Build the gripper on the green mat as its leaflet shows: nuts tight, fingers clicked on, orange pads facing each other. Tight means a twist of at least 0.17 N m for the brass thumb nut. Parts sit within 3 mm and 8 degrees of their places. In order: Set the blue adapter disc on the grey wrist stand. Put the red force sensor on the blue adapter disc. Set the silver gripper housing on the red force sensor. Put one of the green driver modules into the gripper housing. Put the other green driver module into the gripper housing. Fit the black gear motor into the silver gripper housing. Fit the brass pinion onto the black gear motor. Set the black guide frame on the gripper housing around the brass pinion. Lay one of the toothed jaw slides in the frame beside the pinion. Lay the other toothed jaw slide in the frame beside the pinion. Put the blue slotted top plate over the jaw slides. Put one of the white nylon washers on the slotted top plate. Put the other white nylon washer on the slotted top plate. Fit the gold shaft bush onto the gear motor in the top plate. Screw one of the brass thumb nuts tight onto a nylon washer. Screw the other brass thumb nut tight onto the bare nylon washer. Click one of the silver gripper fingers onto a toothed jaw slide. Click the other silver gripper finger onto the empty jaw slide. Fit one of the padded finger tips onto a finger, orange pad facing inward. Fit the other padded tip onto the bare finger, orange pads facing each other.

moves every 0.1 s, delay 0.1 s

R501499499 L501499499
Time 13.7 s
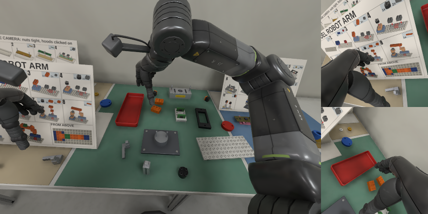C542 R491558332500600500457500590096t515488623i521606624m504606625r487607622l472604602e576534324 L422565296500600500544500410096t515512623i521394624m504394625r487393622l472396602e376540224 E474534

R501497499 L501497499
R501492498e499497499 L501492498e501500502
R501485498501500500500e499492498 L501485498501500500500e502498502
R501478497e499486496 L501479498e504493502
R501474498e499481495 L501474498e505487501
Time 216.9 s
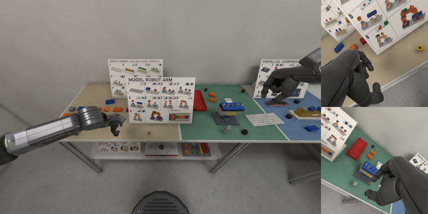C545 R592564325500600500501500600010t515529625i515564626m506543574r490540566l479539559e638553247 L446632336507599490497490400017t517475606i517430608m506456574r490460566l479461559e376577272 E500545

hold
hold
hold
L486501504501503500500
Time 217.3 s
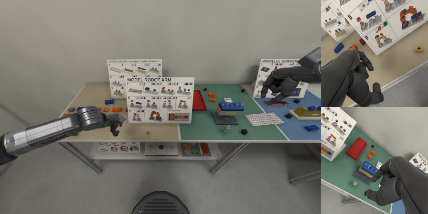C545 R592565325500600500501500600010t515529625i515564626m506543574r490540566l479539559e637553247 L445632336507599490497490400017t517475606i517430608m506456574r490460566l479461559e375577272 E500545

L474502509501506500500
L462503514502509501500
L456503517502511501500
L451503518503512501500
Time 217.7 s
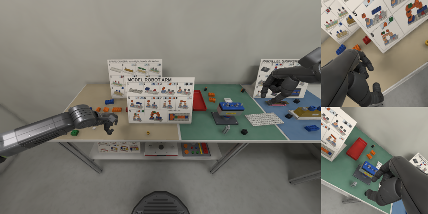C545 R592565325500600500501500600010t515529625i515564626m506543574r490540566l479539559e637553247 L434633340505600491488492401017t517475606i517430608m506456574r490460566l479461559e372574267 E500545

L448503519503513500500
L447504519503513501500
L448504519503513501500
L448504519503513501500
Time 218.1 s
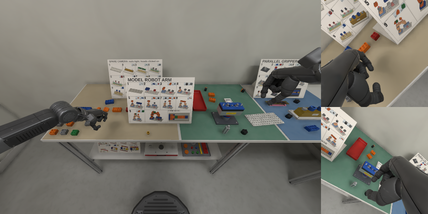C545 R592564325500600500501500600010t515529625i515564626m506543574r490540566l479539559e638553247 L414635348503600494472495404017t517475606i517430608m506456574r490460566l479461559e369570261 E500545

L449506519503513501500
L453512517503514501500
L461519514503514501500
L475525509503512501500
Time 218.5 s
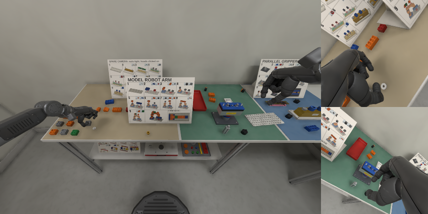C545 R592564325500600500501500600010t515529625i515564626m506543574r490540566l479539559e638553247 L395638355501600497455498411017t517475606i517430608m506456574r490460566l479461559e369570261 E500545

L488527504503510501500
L497518501
L499507500
hold
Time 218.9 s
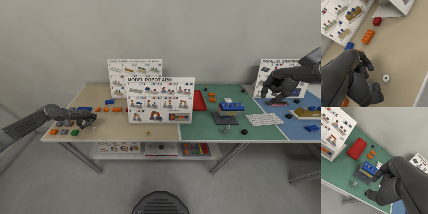C545 R592564325500600500501500600010t515529625i515564626m506543574r490540566l479539559e638553247 L390647357501600500445500416017t517475606i517430608m506456574r490460566l479461559e372576264 E500545

hold
hold
L502508499e501500503
L504517499
L506522499
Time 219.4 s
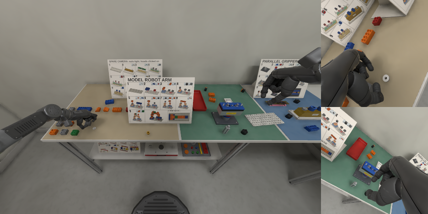C545 R592564325500600500501500600010t515529625i515564626m506543574r490540566l479539559e638553247 L390648357500600500445500416017t517475606i517430608m506456574r490460566l479461559e372576265 E500545

L505521499t500498500i500503500
L503517499t501495500i501505500
L501512499
L500506500i501505500
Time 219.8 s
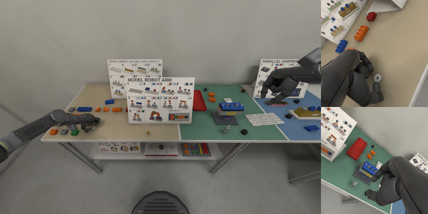C545 R592565325500600500501500600010t515529625i515564626m506543574r490540566l479539559e638553247 L392657356500600500445500416014t517473606i517433608m506456574r490460566l479461559e374580266 E500545

Li500505500
Lt500499500i500505500
Lt500498500i500505500
Lt500497500i501505500
